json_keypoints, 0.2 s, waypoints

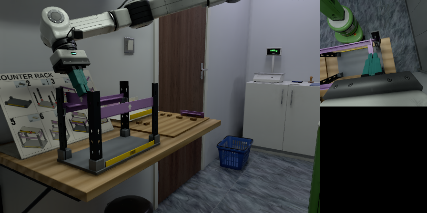R 479 557 225, -49 -9 -87, -18 98 0, 2. Base. Camera -191 927 318, 69 -70 -18, -71 -70 0
{"arm": {"points": [538.4, 568.3, 329.4, 481.5, 546.2, 225.5, 477.4, 567.9, 225.4]}, "base": [0.0, 0.0, 0.000]}

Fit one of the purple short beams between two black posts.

{"arm": {"points": [536.4, 573.4, 328.0, 479.4, 552.2, 224.1, 475.7, 572.2, 224.1]}, "base": [-0.1, -0.1, 0.000]}
